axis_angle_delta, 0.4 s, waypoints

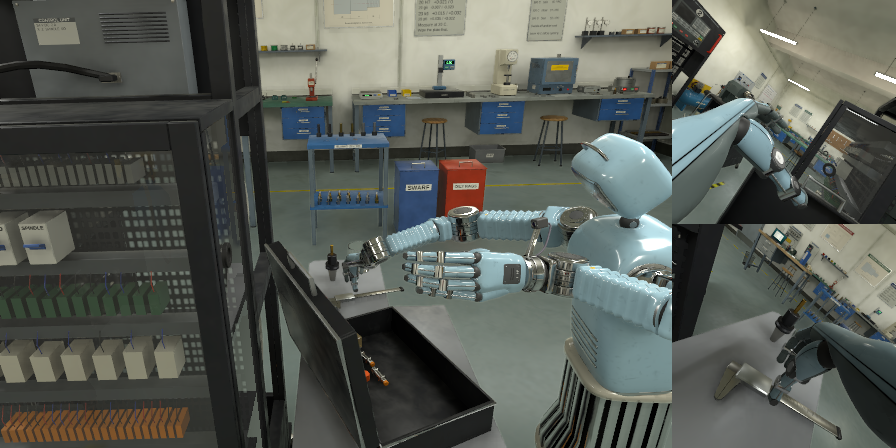R 688 -381 65, 5 2 -100, 36 -93 0, 54, tips 16 54 128, 25 124 127, 6 124 127, -11 125 122, -28 128 106. L 507 247 460, 84 -52 -16, -54 -78 -31, 108, tips 16 -23 126, 25 -155 127, 7 -155 127, -11 -156 122, -28 -156 103. Camera 593 987 817, 10 -93 -37, -100 -10 -2

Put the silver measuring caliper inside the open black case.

right position: 0.7 -0.4 -5.7; rotation: -0.45 0.88 -0.14 3.4; gripper: 5.4; thumb: 0.0 0.0 0.0; index: 0.0 0.0 0.0; middle: 0.0 0.0 0.0; ring: 0.0 0.0 0.0; little: 0.0 0.0 0.0
left position: 0.0 0.0 0.0; rotation: -0.17 -0.62 -0.77 0.1
